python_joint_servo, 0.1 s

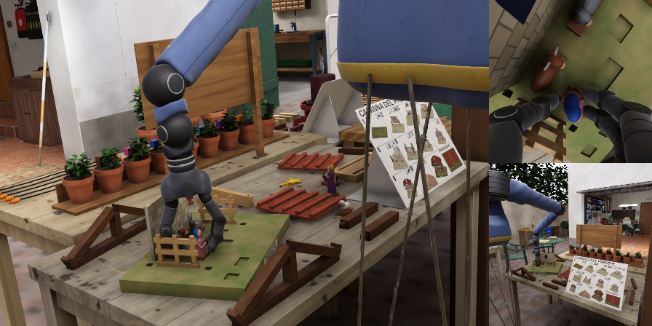R joints 83 -2 -125 91 -59 -6 -57, 594 150 62, -3 -5 -100, -49 -87 6, 37, tips 0 -30 177, 15 29 178, -15 30 178. Torso joints 912. Base. Camera -355 817 554, 73 -64 -26, -67 -73 -9
arm.servo_j([1.442, -0.040, -2.176, 1.584, -1.025, -0.108, -0.999])
arm.gripper.move(0.037)
arm.move_thumb(0.000, -0.030, 0.177)
arm.move_index(0.015, 0.029, 0.178)
arm.move_middle(-0.015, 0.030, 0.178)
torso.move(0.912)
base.move(0.000, 0.000, 0.000)

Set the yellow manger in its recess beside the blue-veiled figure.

arm.gripper.move(0.040)
arm.move_thumb(0.000, -0.033, 0.177)
arm.move_index(0.015, 0.030, 0.178)
